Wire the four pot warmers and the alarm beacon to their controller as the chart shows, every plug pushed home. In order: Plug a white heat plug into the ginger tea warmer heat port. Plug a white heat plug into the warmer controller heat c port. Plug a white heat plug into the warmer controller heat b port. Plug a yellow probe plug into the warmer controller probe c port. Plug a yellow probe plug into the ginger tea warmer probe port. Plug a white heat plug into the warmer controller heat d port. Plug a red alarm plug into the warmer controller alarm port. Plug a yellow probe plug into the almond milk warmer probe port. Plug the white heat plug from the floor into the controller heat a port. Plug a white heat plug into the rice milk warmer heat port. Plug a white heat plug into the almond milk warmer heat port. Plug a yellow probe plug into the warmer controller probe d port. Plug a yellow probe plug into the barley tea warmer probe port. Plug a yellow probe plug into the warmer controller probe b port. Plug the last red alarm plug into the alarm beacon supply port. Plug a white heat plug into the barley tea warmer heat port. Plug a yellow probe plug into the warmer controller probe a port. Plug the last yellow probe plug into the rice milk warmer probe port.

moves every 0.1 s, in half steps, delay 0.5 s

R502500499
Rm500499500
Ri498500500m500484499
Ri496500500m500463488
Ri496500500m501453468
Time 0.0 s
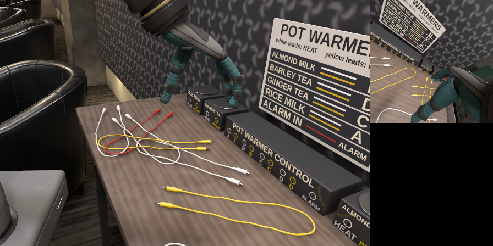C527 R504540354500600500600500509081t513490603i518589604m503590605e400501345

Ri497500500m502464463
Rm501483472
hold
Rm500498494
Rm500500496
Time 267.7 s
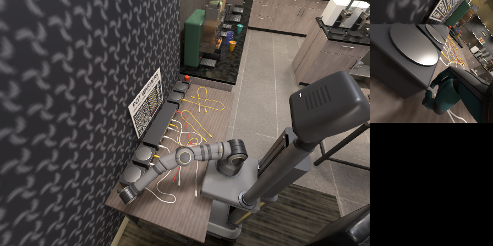C550 R450752336498600501541500591001t515529590i515547592m505538552e506682350

R479500507
hold
hold
hold
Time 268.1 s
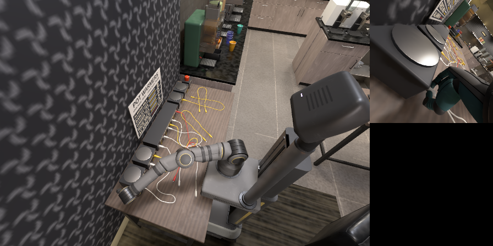C550 R449752336499600501541500591001t514529590i515548592m505538552e506684347

R492502507
R495502504
hold
R491502503
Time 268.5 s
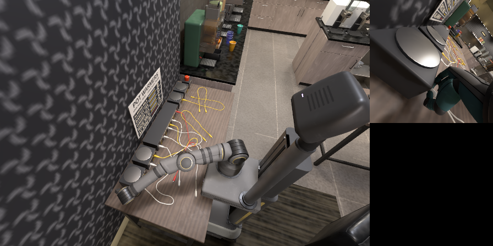C550 R448751336499600501541500591001t513530590i515549593m505538552e507686345

R487502504
R484502508
R482502510
R483504512
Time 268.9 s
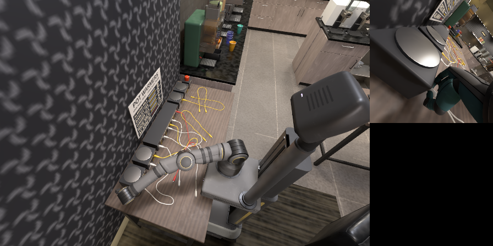C550 R448751336498600501541500591001t513530590i515549593m505538552e507685346

R485504513
R485502513
hold
hold
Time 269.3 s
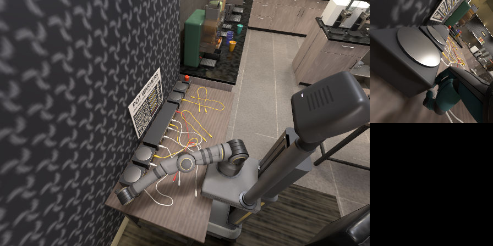C550 R447751335499600501542500591002t514530590i515550593m505538552e507687343

hold
R494502508
R503502508
R518502504
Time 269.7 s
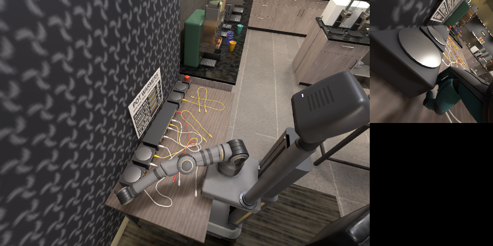C550 R447752335499600501542500591002t514530590i515550593m505538552e507688343

R532500502e492460553
R537498498
R533494498
R526494496
R523494494
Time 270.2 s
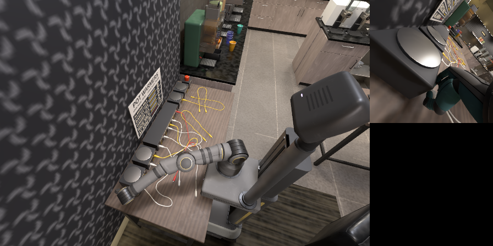C550 R448752336498600501541500591001t514529590i515548592m505538552e506684347

R518496496
R510498499
hold
hold
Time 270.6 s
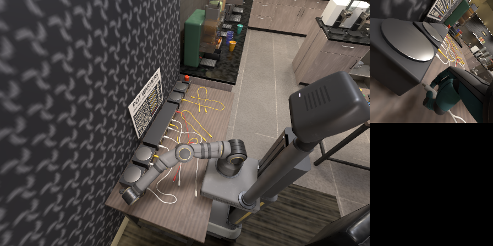C550 R454751335498600501541500591001t514529590i515548592m505538552e506678354

hold
R523490494501498502500e505466503
R548488486501496504500e509446508
R570500481504490507500e511444513
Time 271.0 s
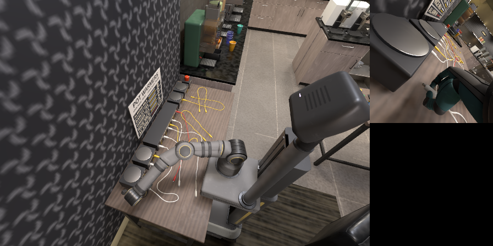C550 R456751334498600501541500591001t514529590i515548592m505538552e506677355

R579524478506484511500e516442491
R560536484504484511500e516448467
R534540493503490508500t503514492i503486491e513468458
R511528501t501506497i501494497e505492471
R503514501t500499500i500500501
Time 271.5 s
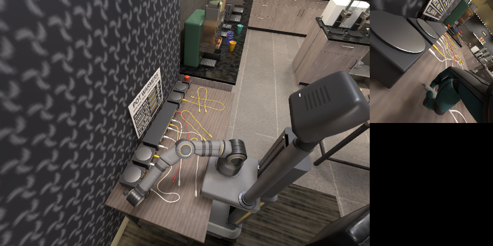C550 R461750332496600501539500592001t514529590i515548592m505538552e507670356

Rt500499500i500501500
Rt500499500i500501499
Rt500498500i500502499
Rt500496500i499504499
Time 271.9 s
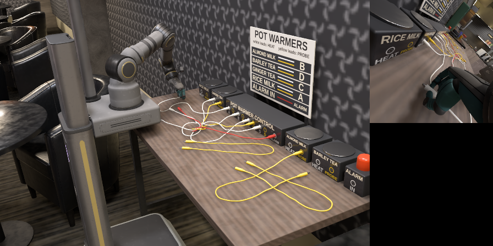C524 R482674720510599504542500409001t514529590i515548592m505538552e467580679

Rt500493501i499508499m500499504
Rt501495500i500506499m500500505
Rt501499500i500503500m500500506
R501498498m500500505
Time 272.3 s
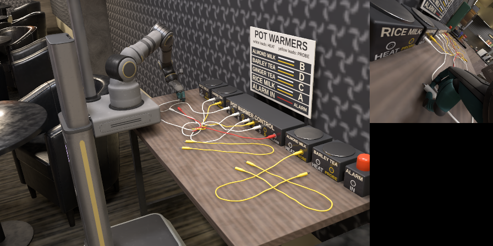C524 R482675720510599504542500409004t513527590i515550593m505538552e467580679

R501488498i500499500m500500504
R499474497m500499503
R491450485
R479430469e484430473
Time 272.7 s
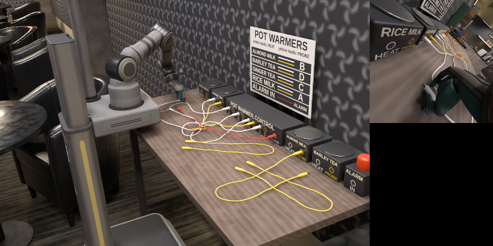C524 R482675720510599504542500409013t514521591i514557592m505537556e467580679

R480438467m500500501e481436474
R489466480
hold
hold
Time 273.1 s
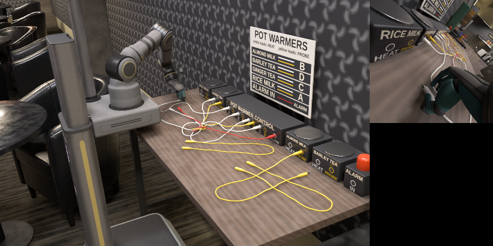C524 R481672720510599504542500409012t514522591i515556592m505537561e466577678

R498494499500508500500e489494506
R495488498500518500500e475486513
R487492494500532500500e452484524
R482500492499538502500e439488532
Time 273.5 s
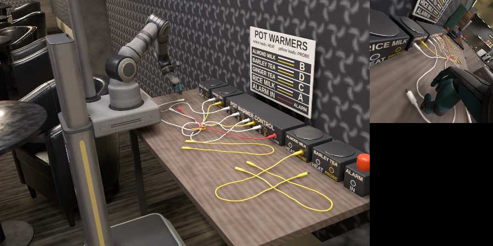C524 R478663715510599505542500409011t514523591i515556592m505536562e464569674

R485508495500534500500e447496531
R490510498500524500500e463502523
R496508498500514500500
hold
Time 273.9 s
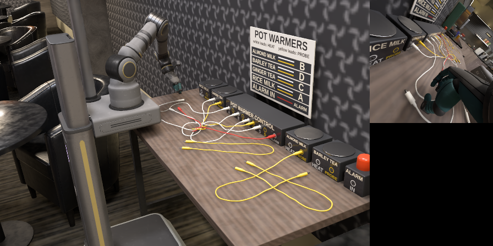C524 R478662715510599504535500406011t514523591i515556592m505536562e460567676

hold
hold
R507512510496502500500e494522517
R514524522492504499500e490546533
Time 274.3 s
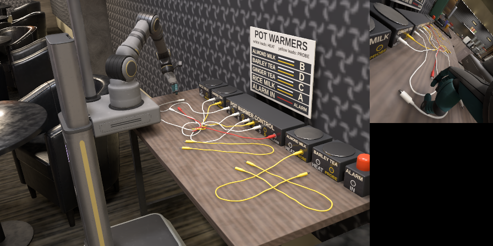C524 R475663714510599501515500401011t514523591i515556592m505536562e452567681

R518540528487504499500
R517548525486504498500
R511546514490504498500
R506536505
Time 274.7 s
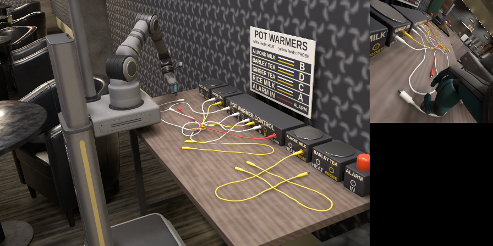C524 R475664715510599500514499401011t514523591i515556592m505536562e452568682

R503522499500500500500
R501514498
hold
R500502500
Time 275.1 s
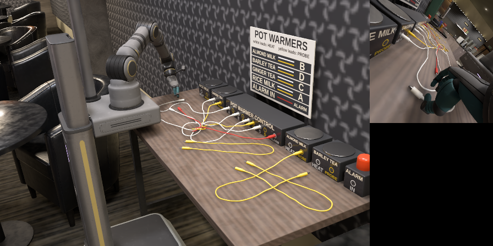C524 R478671719511599492511491401011t514523591i515556592m505536562e451581689

hold
Rt500505500i500495500
hold
Ri500495500
